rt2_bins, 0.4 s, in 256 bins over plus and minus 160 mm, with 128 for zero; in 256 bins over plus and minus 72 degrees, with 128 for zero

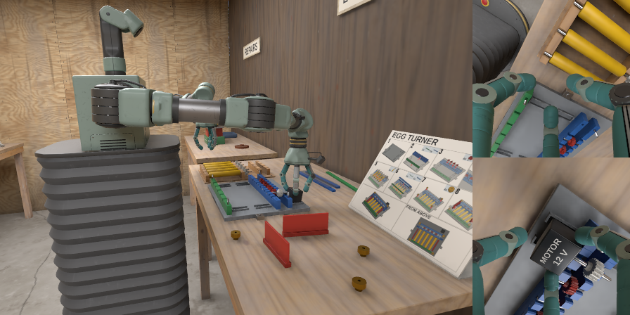R 600 -90 56, -5 -6 -100, -100 -5 5, 58, tips 0 -37 146, 32 18 146, -32 19 146. L 340 301 163, 0 0 -100, 47 88 0, 39, tips 0 27 146, 24 -14 147, -24 -14 146. Base. Camera 171 -1009 387, 22 95 -21, 97 -23 -2

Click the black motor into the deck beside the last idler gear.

0 127 127 124 131 138 125 151 128 128 128 128 128 128 128 128 128 128 128 128 128 128 128 185 128 128 128 128 128 128 128 128 128 128 128 128
